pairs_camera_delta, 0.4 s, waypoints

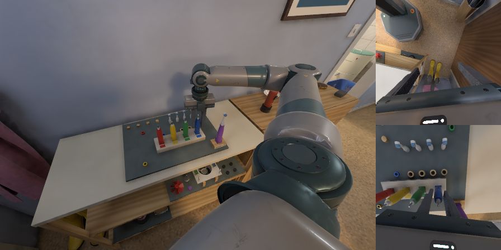R 49 -1 715, 0 72 70, 99 -10 11, 34. L -635 322 151, 0 72 70, -72 48 -50, 128. Base. Head -44 44. Camera 594, 0 -72 -70

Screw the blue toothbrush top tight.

R: position x=+0 y=+0 z=+0 rotation rx=+0.1 ry=-42.1 rz=-41.1 | L: position x=+0 y=+0 z=+0 rotation rx=+0.0 ry=+0.0 rz=+0.0 | base forward=+0 left=+0 turn_left=+0.0
